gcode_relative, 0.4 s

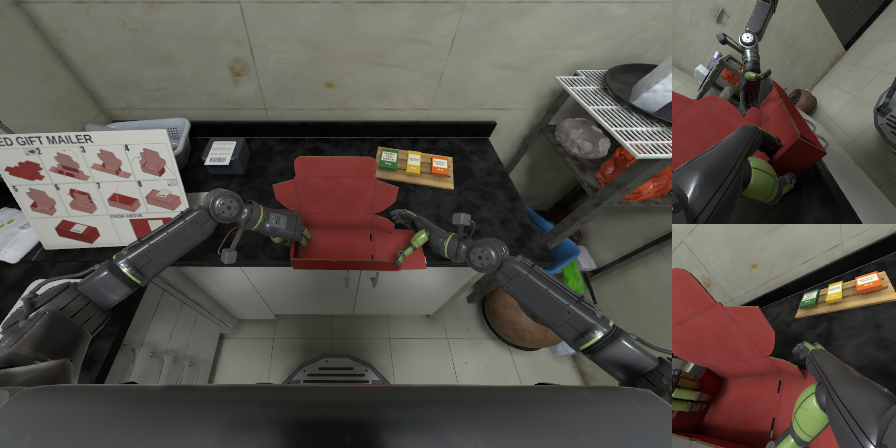R 441 -141 851, -1 87 -49, 98 -9 -19, 96, tips 15 -36 106, 22 130 107, 4 131 108, -12 131 104, -31 125 83. L 438 108 825, 19 -10 -98, 4 99 -10, 6, tips 16 -36 123, 24 -57 124, 6 -57 124, -10 -44 55, -22 -41 51. Base. Head 0 55. Camera 91 -1 1413, 57 0 -82, 0 -100 0

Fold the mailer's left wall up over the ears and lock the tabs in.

T2 G91 G1 X0.0 Y0.0 Z0.0 A0.0 B0.0 C0.0 S0.1
T2 M100 (thumb) -0.1 1.7 0.7
T2 M100 (index) -0.8 -1.2 0.3
